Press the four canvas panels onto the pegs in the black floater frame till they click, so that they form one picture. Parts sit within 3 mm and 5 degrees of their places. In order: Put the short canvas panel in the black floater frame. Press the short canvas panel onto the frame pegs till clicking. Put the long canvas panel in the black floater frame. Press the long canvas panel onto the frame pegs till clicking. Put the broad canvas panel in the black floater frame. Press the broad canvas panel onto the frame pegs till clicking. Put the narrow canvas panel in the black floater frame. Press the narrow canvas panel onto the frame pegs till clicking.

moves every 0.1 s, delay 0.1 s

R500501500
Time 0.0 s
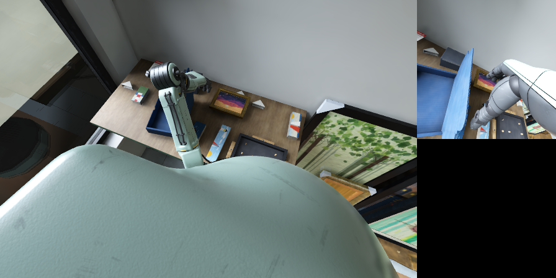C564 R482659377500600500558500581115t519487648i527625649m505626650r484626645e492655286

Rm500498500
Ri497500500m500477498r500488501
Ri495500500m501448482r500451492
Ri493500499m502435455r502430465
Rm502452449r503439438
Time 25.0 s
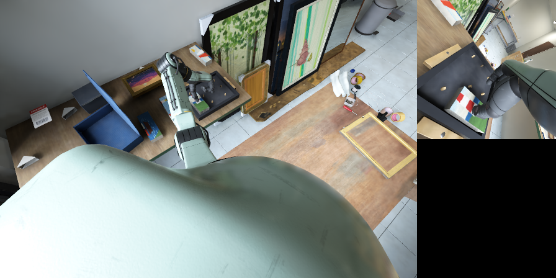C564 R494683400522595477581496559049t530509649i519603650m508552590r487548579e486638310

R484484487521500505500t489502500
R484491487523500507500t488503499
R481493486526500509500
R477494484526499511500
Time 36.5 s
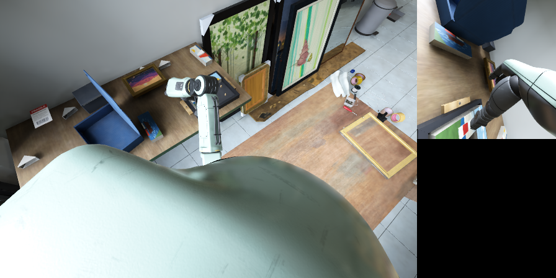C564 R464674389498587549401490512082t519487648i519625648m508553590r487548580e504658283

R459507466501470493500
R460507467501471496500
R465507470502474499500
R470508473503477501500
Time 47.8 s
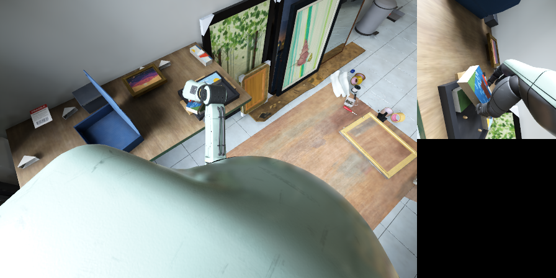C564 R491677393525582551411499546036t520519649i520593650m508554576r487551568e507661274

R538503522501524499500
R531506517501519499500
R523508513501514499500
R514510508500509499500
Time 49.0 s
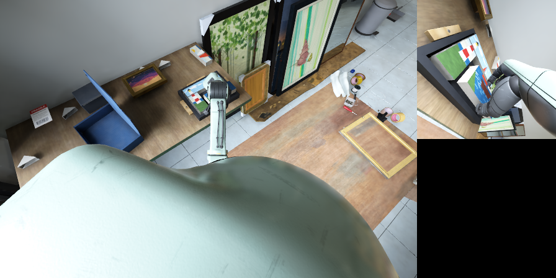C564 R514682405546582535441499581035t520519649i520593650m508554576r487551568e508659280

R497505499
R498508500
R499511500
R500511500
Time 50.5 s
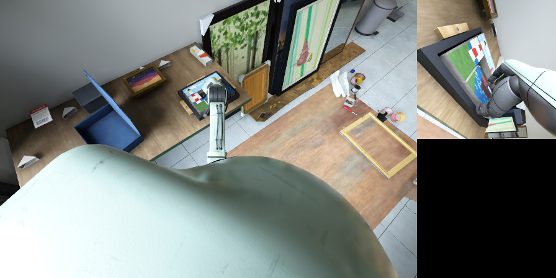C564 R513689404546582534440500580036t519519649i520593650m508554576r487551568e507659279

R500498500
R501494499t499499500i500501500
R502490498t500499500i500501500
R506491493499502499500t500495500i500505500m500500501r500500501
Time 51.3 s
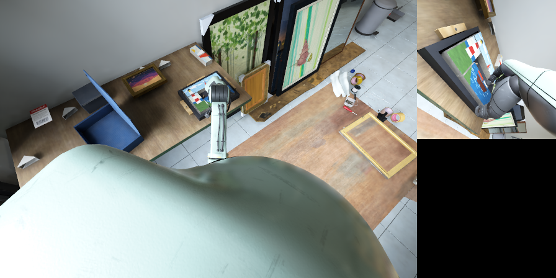C564 R517684399548582531443502582044t520513649i520599650m508553581r487549572e508660277

R503508495m500499506r500499505
R501512499
R500517499r500500502
R501522499m500500501
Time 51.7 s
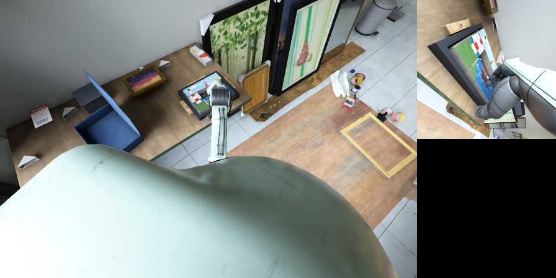C564 R519686397550581530445503583044t520512649i519599650m508552589r487548579e508661275

R501526499
R502525499i502502501
Ri503503501
R502524500
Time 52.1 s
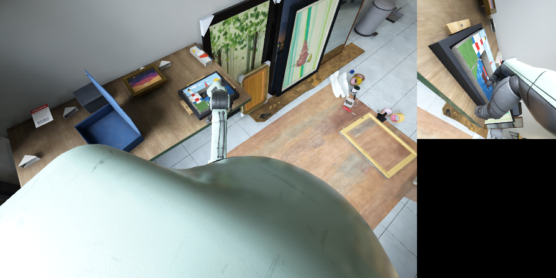C564 R519687398549580534445499583044t520512649i518598649m508552590r487548580e508661274

Ri503503501
R502525500
R502528500i504504501
R502531500
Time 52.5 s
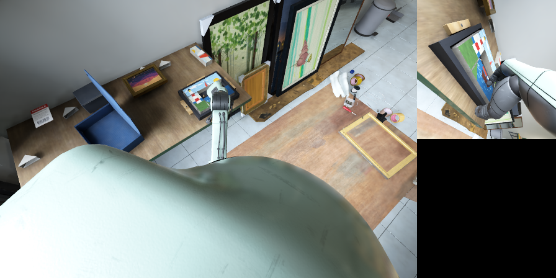C564 R519687398549580535445498583044t520512649i518598649m508552590r487548580e508661273

R502531500i505505502
hold
Ri505505502
Ri506506502
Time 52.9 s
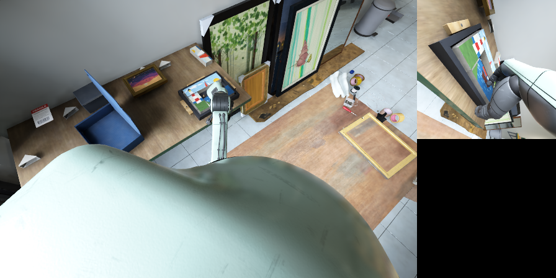C564 R519687399548580536445496583044t520512649i518598650m508552590r487548580e508662273

R502529501i506507502
R502522501t500498500i507510501
R502512501
R501498502i508510501
R499485502492499498500
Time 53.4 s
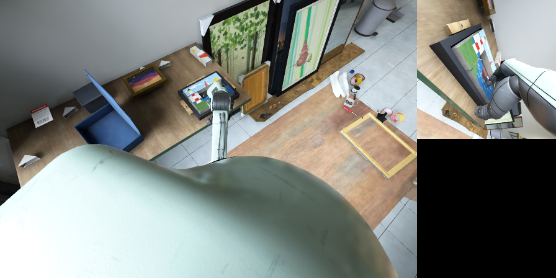C564 R519686397549581534445498583046t520511649i519600650m508552590r487548580e508661273

R493479502495497498500
R490481501498495499500i497497499
R491489500499495500500i495494499
R494496500499496500500i495495499
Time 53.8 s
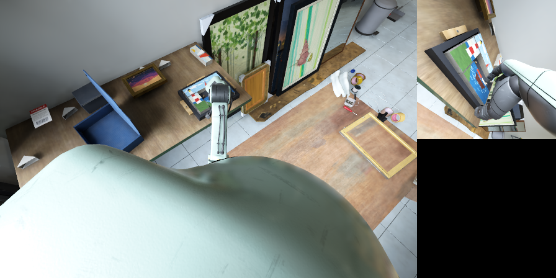C564 R517679396549582531441504581050t520510649i525608651m508552590r487548580e508660276

R496501501
Ri499499500
R500501500
hold
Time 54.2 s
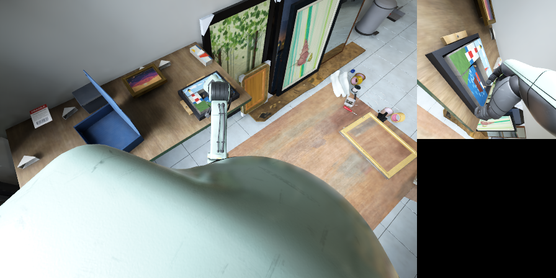C564 R515678396548582532439505579048t520510649i520603650m508552590r487548580e508660277

hold
B504500500
B512500500
B520500500
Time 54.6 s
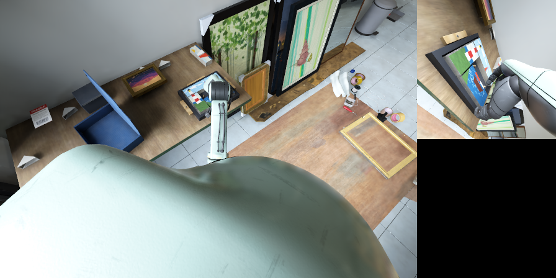C564 R515677397548582532439505579048t520510649i520602650m508552590r487548580e508660278

B527500500
B535500500
B542500500
B547500500
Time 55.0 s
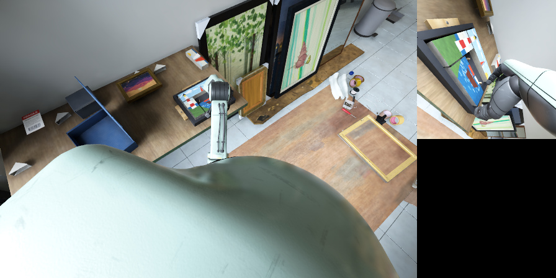C564 R515677397548582532439505579048t520510649i520602650m508552590r487548580e508660277

B552500500
B556500500
B559500500
B560500500
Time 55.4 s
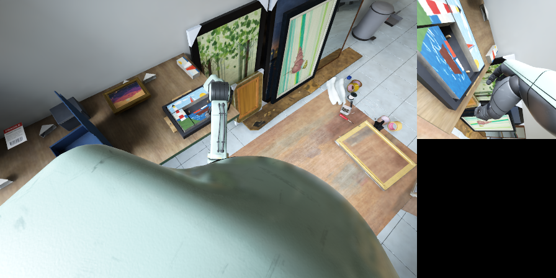C564 R515678397548582532439505579048t520510649i520602650m508552590r487548580e508660277

B561500500
B561500500
B560500500
B557500500
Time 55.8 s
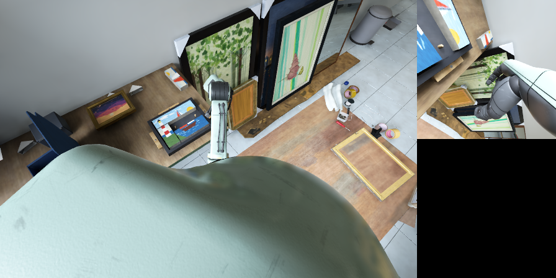C564 R515678397548582532439505579048t520510649i520602650m508552590r487548580e508660277

B553500500
B548500500
B542500500
B535500500
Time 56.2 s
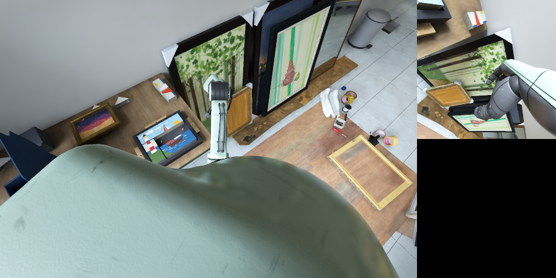C564 R515678396547582532439505579048t520510649i520602650m508552590r487548580e508660277

B528500500
B521500500
B513500500
B506500500
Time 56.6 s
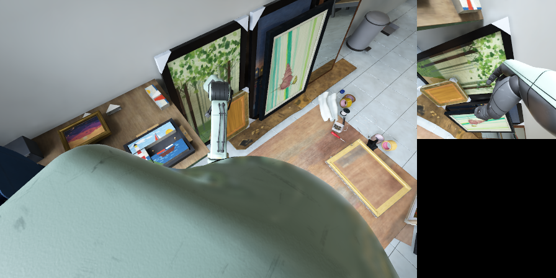C564 R515678396547582532439505579048t520510649i520602650m508552590r487548580e507660277

hold
hold
hold
hold
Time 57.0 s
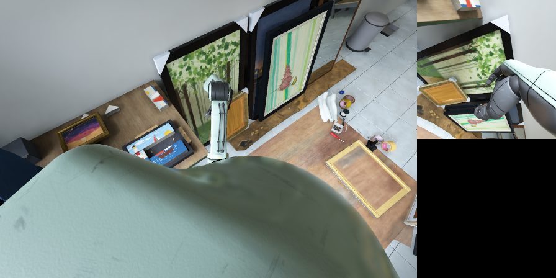C564 R515678397548582532439505579048t520510649i520602650m508552590r487548580e508660277

R495499502500496500500
R487497504501492500500
R479497504502488500500
R472499502502484501500
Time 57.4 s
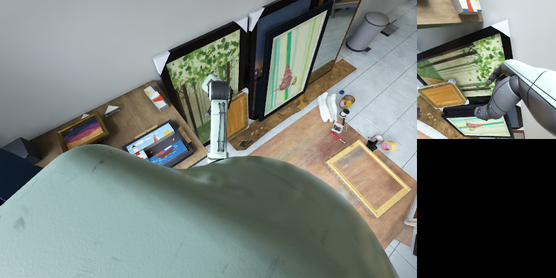C564 R512677398546582536434504575048t520510649i520602650m508552590r487548580e508659278

R465500502502480501500
R459500503503476501500
R454500503504473501500
R451500504504471501500
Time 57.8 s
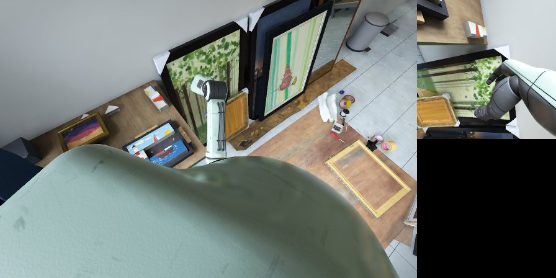C564 R496676399532580550415502552048t520510649i520602650m508552590r487548580e507659278

R450501505502470501500
R449501505501470500500
R449501506499470500500
R450501507498470500500
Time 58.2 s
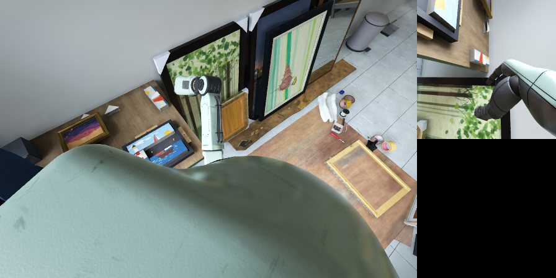C564 R473676402507578562401501510048t520510649i520602650m508552590r487548580e505656286

R452501507497471501500
R455502507496473500500
R458502506496475500500
R461503506497477500500
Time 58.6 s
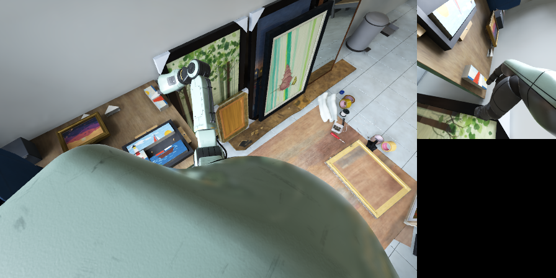C564 R450676404481580557405501467048t520510649i520602650m508552590r487548580e500647303

R467505505498481500500
R474506504498485501500
R482508502499490501500
R490508501500494500500
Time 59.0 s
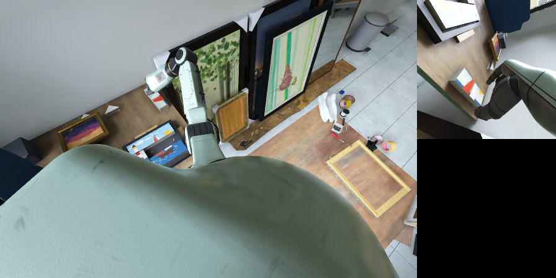C564 R435678406466582546419499441048t520510649i520602650m508552590r487548580e493634317

R495507500500497500500
R498504500
R500504500
hold
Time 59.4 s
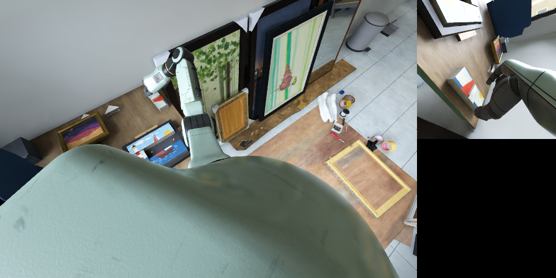C564 R432681406463582544423499436048t520510649i520602650m508552590r487548580e492630320

R500501501500499500500
hold
R500501500500500500500
hold
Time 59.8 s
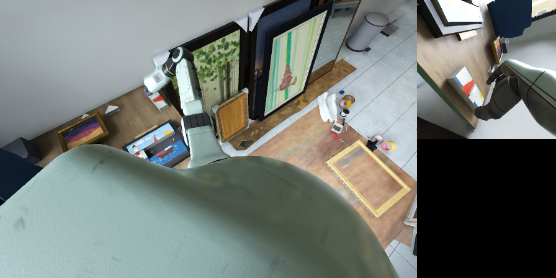C564 R432681406462582543424499436048t520510649i520602650m508552590r487548580e491630321

hold
R499509498t500504500i500497500
R498519495t500505500i500496500
R498523495
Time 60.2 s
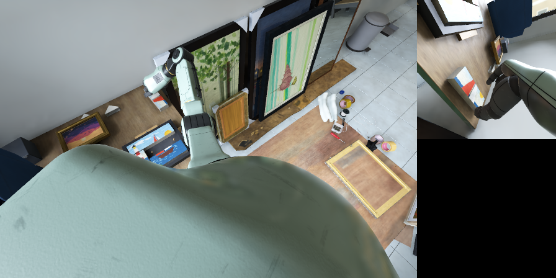C564 R431683406463582543423499436047t520511649i520602650m508552590r487548580e491630320

R499520498t500504500i500496500
R500515500t500504500i500496500
R500510501t500504500i500496500
R500506500t500504500i500495500
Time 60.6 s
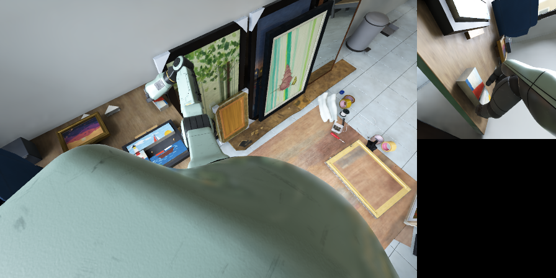C564 R431691405462582543423499436039t520516649i520597650m508552590r487548580e491631320

R500503500t500504500i500495500
Rt500504500i500495500
Rt500504500i500495500
Rt500504500i500494500
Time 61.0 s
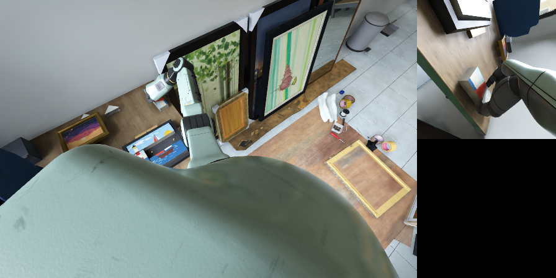C564 R431692405462582543423499436032t520521649i520591650m508552590r487548580e491630320

Rt500504500i499500500
Rt500502499i500497499
Rt500506499i500493499m500500498r500500498
Rt500509499i501488498m500499496r500500496
hold
Rt501511498i502489498m500500496r500500496
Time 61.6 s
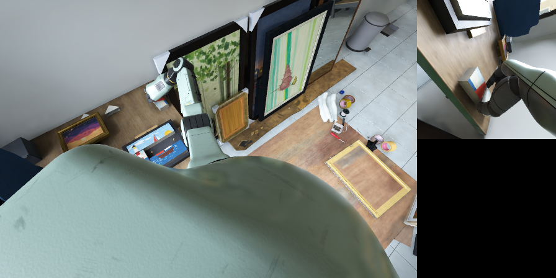C564 R431692405463582543423499436028t519523649i519588650m508552588r487548578e491630320

R500498500m500500496r500500497
R500494500m500500496r500500497
R500488500i501489498m500500496r500500497
R500481499
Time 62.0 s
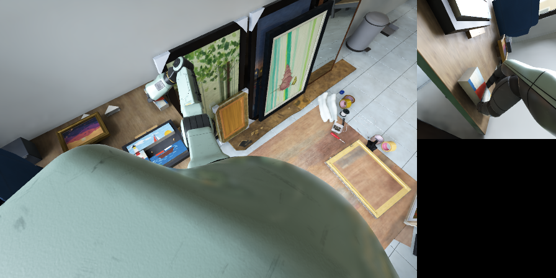C564 R431691405463582543423499436027t520523648i520587650m508552583r487548574e491631320

R501477496500503500500m500500496r500501497
R502476492499506500500
R502479487500508501500
R502486483500511501500m500501498r500501498
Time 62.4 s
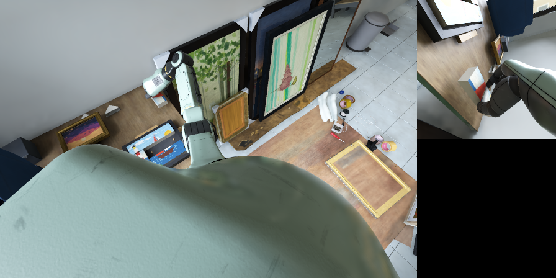C564 R431681403465582545420499440027t520523648i520587650m508552578r487549570e492635315

R503494479500513500500
R503496477500514500500
R504498474500516500500m500502499r500502499
R505500471500519500500
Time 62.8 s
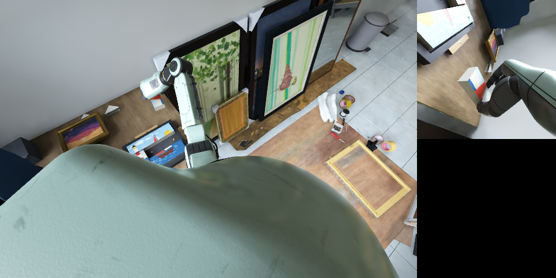C564 R433676395474582551410499456028t520523648i520587650m508553576r487550568e494647301

R505501468500521500500
R505501464500524500500
R506501461501526500500
R506501460501526500500
